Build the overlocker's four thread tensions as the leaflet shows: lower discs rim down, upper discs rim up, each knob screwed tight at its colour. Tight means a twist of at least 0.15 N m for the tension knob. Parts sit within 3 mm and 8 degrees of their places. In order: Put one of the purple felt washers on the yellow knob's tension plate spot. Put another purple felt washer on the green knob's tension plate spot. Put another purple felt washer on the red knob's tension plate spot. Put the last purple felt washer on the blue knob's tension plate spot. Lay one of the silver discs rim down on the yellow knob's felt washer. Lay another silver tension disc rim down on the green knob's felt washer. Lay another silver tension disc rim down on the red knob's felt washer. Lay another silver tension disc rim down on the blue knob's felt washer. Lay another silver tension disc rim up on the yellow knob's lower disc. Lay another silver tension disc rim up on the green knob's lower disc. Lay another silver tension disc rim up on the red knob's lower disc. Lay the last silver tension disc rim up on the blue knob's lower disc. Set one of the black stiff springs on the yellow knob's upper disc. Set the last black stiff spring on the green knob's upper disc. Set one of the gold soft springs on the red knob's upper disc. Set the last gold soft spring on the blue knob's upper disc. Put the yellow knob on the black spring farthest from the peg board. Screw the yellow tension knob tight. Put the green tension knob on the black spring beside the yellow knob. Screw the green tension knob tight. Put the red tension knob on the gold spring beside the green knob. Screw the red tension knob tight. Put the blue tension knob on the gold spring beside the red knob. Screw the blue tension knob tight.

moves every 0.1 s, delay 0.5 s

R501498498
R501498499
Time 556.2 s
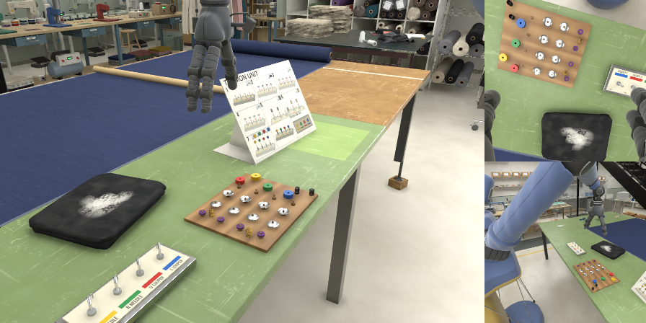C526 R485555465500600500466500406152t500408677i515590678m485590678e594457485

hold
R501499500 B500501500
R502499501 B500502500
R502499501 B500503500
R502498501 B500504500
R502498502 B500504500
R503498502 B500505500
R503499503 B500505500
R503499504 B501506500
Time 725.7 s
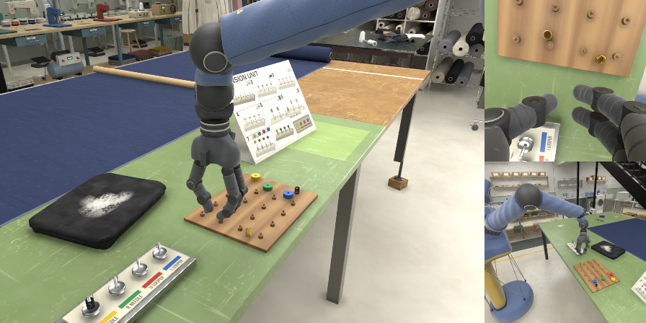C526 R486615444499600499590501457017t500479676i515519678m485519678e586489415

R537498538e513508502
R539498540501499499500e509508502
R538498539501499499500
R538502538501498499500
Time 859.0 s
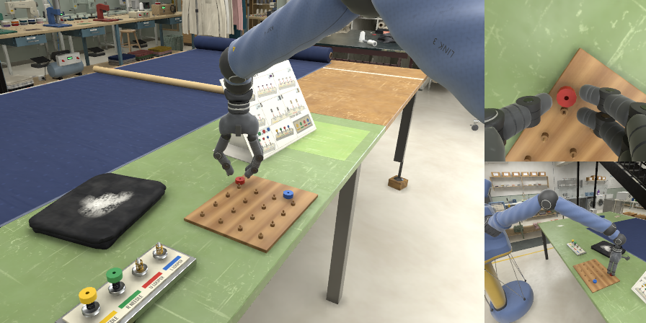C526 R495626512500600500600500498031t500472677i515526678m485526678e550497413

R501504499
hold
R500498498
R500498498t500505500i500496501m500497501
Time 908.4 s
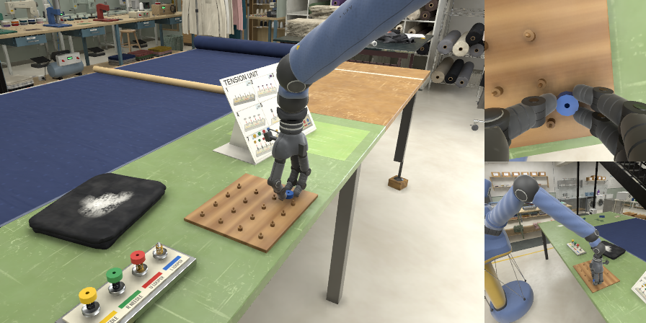C526 R529632491500600500572500570019t500479676i515518678m485521678e584480411

R467477469500492499500
R463490464499491499500
R460497462499491500500t500507498i500496499m500493498
R461498463500491500500
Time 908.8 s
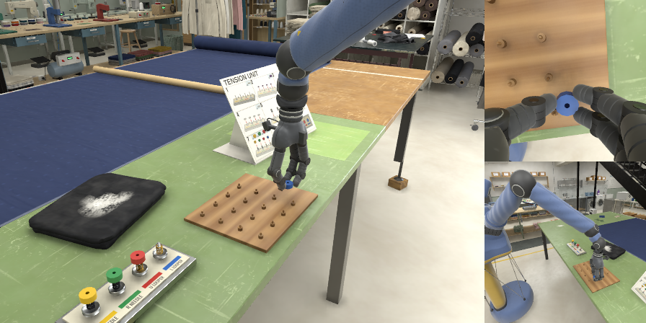C526 R528622490499600501568500574019t500479676i515518678m485521678e585475408

R462498463500491500500
R461498461499490501500t500508497i500495498m500492497e481501498
R461498462499490501500e490508504
R462498463500490501500e489510505
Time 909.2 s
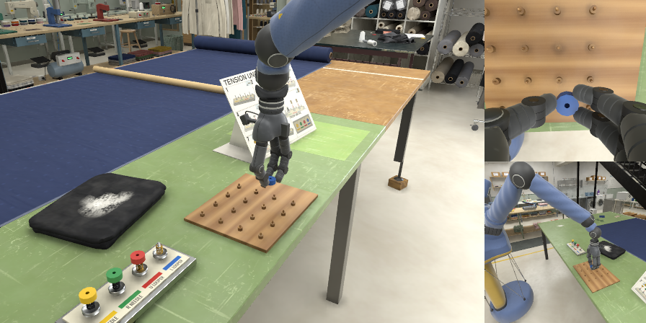C526 R513615476500600500558499582019t500479676i515518678m485521678e578466402

R461499462499490501500m500492498e488512507
R460498462499491500500e482509504
R461498462500491500500e480511504
R461498462500490500500t500507498i500496499m500493498e480512503
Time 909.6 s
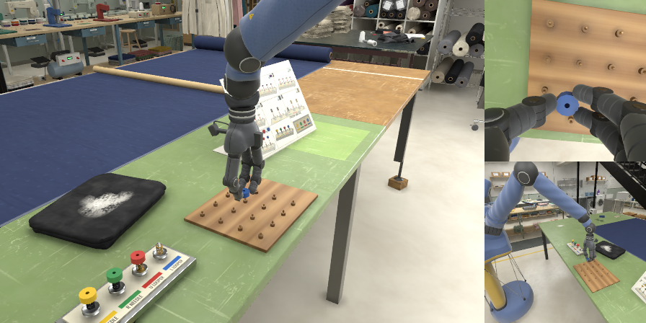C526 R497615460500600500545499589018t500479676i515518678m485521678e570463398

R461499462499491501500t500505498i500497499m500494498e480515505
R462499463499491501500e478515505
R466501466500492501500e478514504
R472502473500492500500e481516505
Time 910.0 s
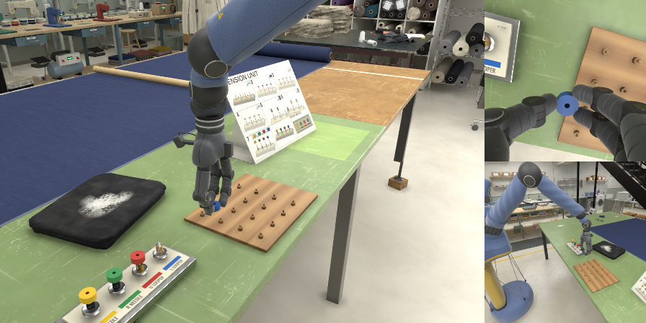C526 R480615444500600500532500595018t500479676i515518677m485521678e565465398

R479503480500493500500e485515505
R487504486499494501500
R494501492499496501500
hold
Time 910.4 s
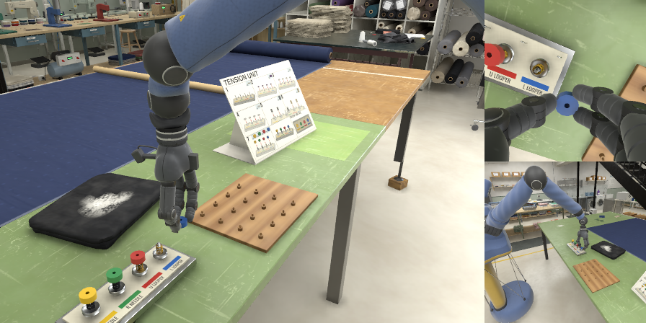C526 R463615428500600500519500598018t500479676i515518678m485521678e556468399

hold
hold
R501499499
hold
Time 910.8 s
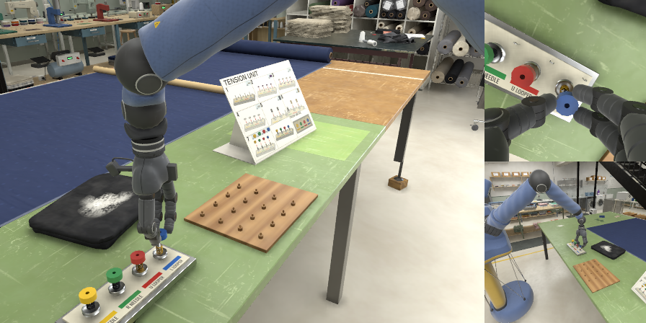C526 R455617421500600500509500600018t500479676i515518678m485521678e550472399

R501499499501500500500
R502499499
hold
R501498499
hold
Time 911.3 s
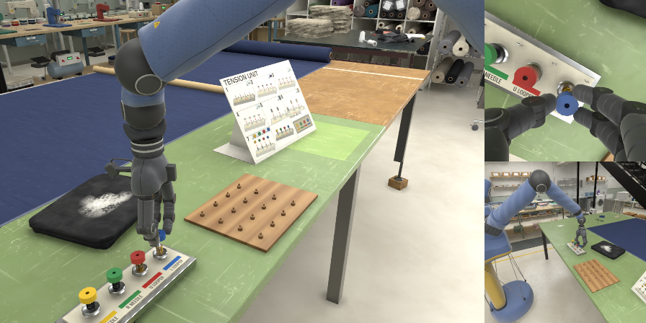C526 R455617421500600500509500600018t500479676i515518678m485521678e550472399

hold
R500498499
R499499498
R498500498
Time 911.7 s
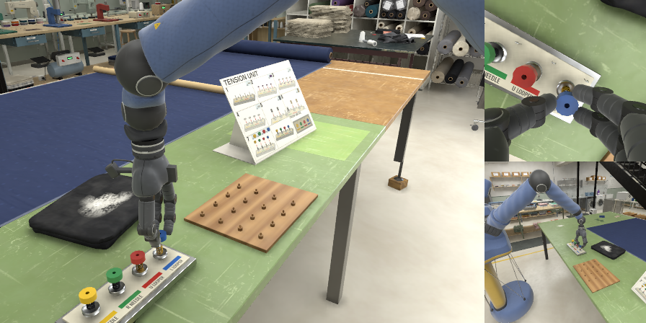C526 R455617421500600500509500600018t500479676i515518678m485521678e550472399

R499500498
R500500499
R501501499
R501501499
R500501498
R500500498
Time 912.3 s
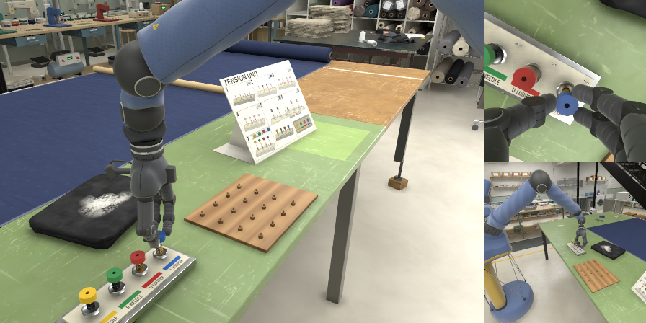C526 R455618421500600500509500600018t500479676i515518678m485521678e549473399

R501500499
R501500499
R501500499
R501500499
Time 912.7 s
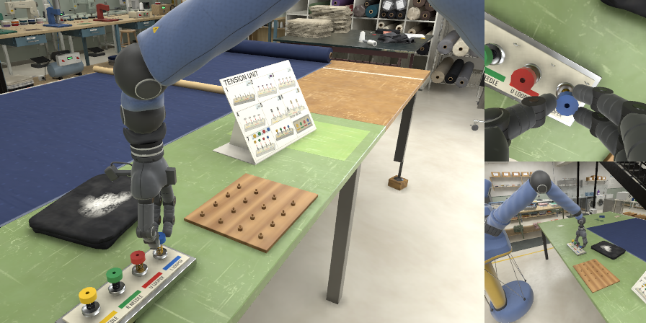C526 R455619421500600500509500600018t500479676i515518678m485521678e549473399

R501500499
R501501499t500507498m500494498
R501502499t500508498i500497499m500493498
R501502499t500509497i500496499m500492498
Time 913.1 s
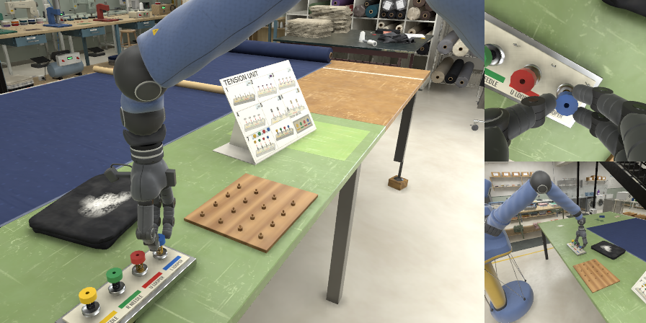C526 R454620421500600500509500600019t500478676i515518677m485521678e549473400

R501502499
R501498499
hold
hold
R501499499
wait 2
R500499499500517500500
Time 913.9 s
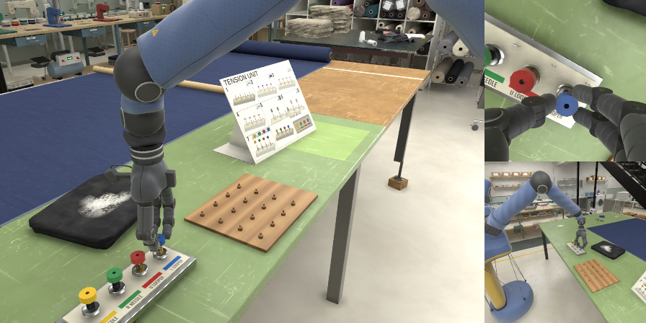C526 R454620421500600500509500600018t500479676i515517677m485520678e548474400

R500499499500535500500
R500499500500546500500
R500499499500550500500e506521515
R500499499500552500500
R500499499500553500500
R501499499500552500500
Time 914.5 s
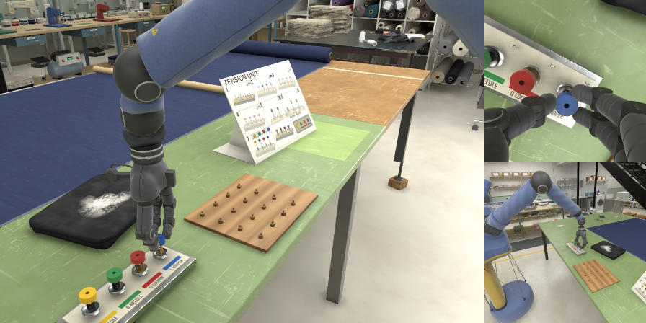C526 R454620421500600500518500598018t500479676i515517677m485520678e549474400

R501499499501552500500e505521512
R501499499501551500500
R501499498500550500500
R501499498500551500500
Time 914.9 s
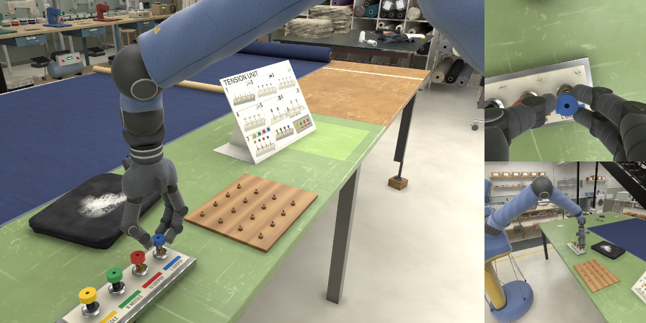C526 R454620421500600500578500563018t500479676i515517677m485521678e552481406

R501499498500551500500e503519510
R502499498500551500500
R502500498500551500500
R502500498500550500500
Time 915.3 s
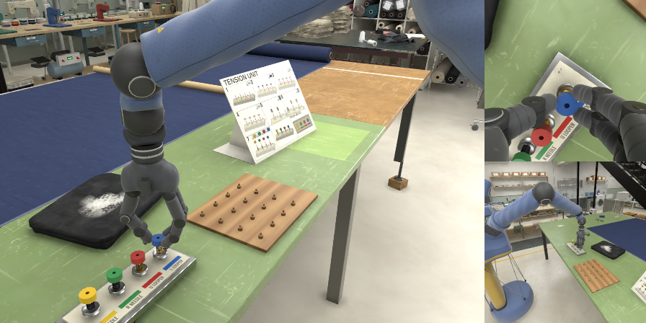C526 R455620422500600500600500492018t500479676i515517678m485521678e555488410

R501500497500550500500e501517507
R501500497500550500500
R501500498500551500500
R501500498500550500500e500514505
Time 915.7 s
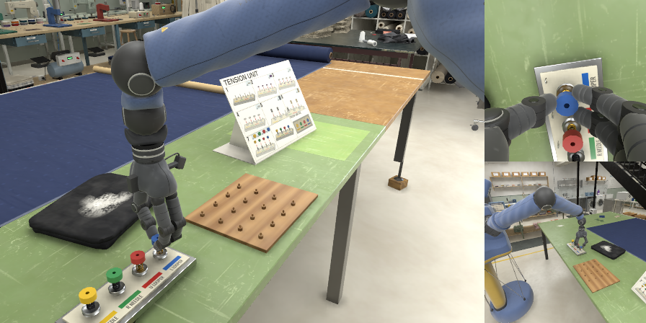C526 R455620422500600500567500426018t500479676i515517677m485521678e558494414

R501500497500550499500
R501500498500550499500e499514505
R501500498500550500500
R501500498501550500500
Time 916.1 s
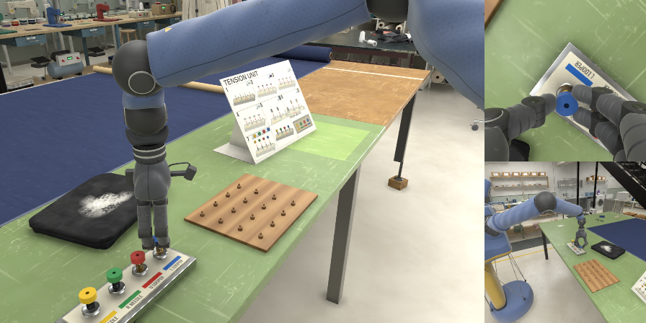C526 R456620422500600500499500400018t500479676i515517677m485520678e560499416

R501500498500548500500e498512503
R500500498500546500500
R500500498500545500500
R500500498500545500500e495499499
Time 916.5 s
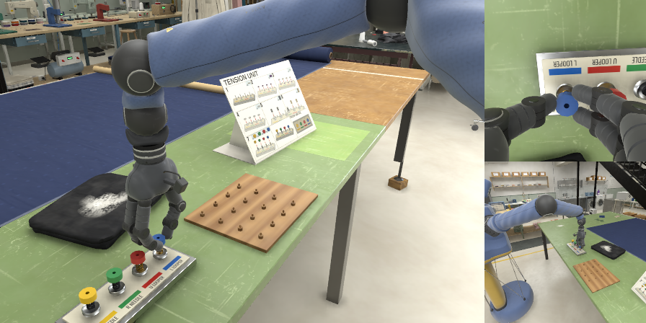C526 R456620421500600500433500426018t500479676i515517677m485520678e561503418

R500500499500545500500
R499499499500545500500
R499500499500543500500e493490495
R500500499500538500500e489476489
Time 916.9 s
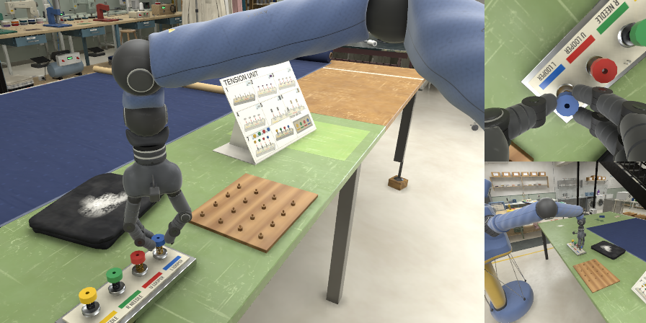C526 R456620421500600500401500488017t500479676i515517677m485521678e562507419

R500499499501522500500
R500499499500508500500
hold
hold
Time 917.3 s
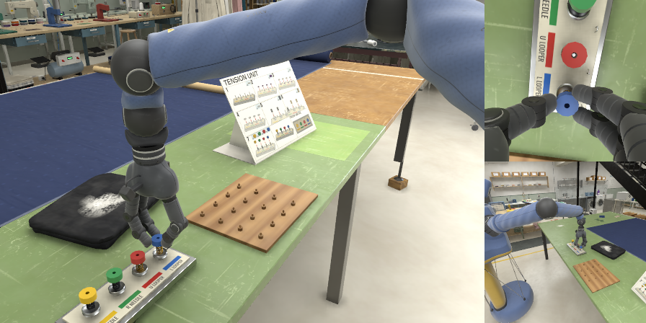C526 R455620421500600500414500552018t500479676i515517677m485520678e561507419

R501498499t500506498i500498499m500494498
R501497499t500502500i500499500m500498500
R501495499t500499500i500501500m500501500e497494497
R502493500501496500500t500498500i500502500m500502500e496487494
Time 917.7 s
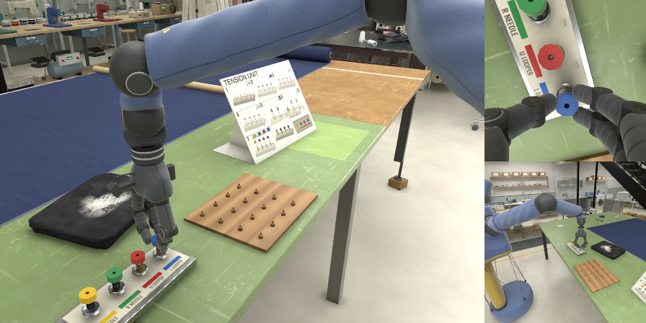C526 R455620421500600500438500579017t500479676i515517677m485520678e560500417

R502493500501480500500t500497500i500503500m500504500e494482492
R502494499500462500500t500497500i500504500m500504500
R502496499500453500500
R502498500500451500500
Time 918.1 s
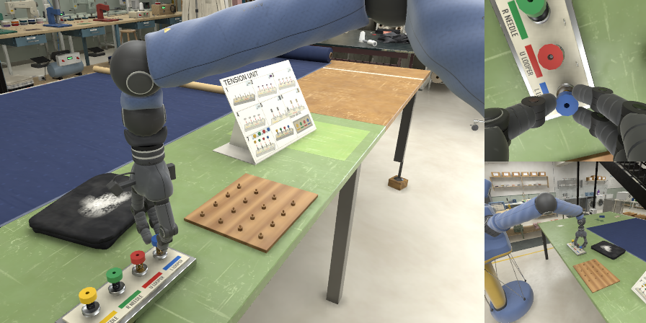C526 R455620421500600500438500579019t500478677i515518678m485521678e560500417

R500498499500452500500i500501500
R500498499500455500500i500502500
R501497499500456500500i500502500e495497497
R501498499500455500500i500502500
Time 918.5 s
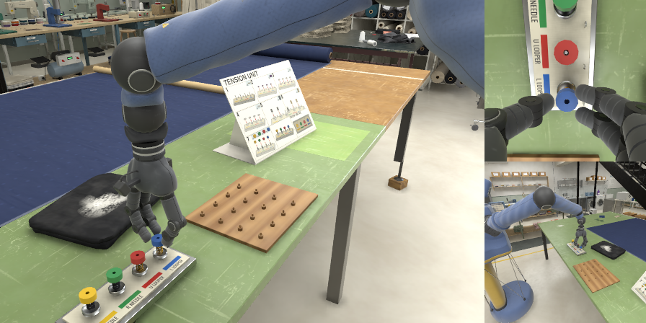C526 R456618421500600500413500550026t500475677i515522678m485524678e559493413

R500499500500452500500t500499500
R500498499500450500500i500501500e491491493
R500497499500450500500
R500498499500450500500
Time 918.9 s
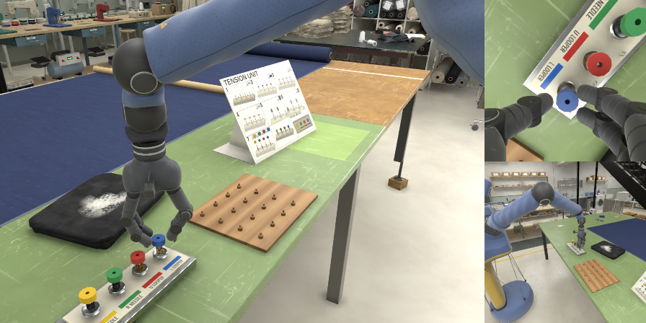C526 R456618421500600500401500483028t500474677i515524678m485525678e557487410

R500498499500449500500
R499498498500448500500
R499498499500449500500
R500498498500448500500
